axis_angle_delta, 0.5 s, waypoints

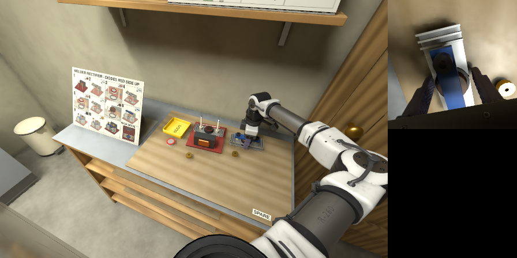R 818 1 871, 0 0 -100, -99 -10 0, 62. Base. Head 23 44. Camera 246 31 1454, 66 27 -70, 38 -92 0

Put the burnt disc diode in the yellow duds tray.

position: 0.1 3.9 6.9; rotation: 0.16 -0.97 0.20 0.1; gripper: 5.6
base: 0.0 0.0 0.0
head: 0.1 -0.1
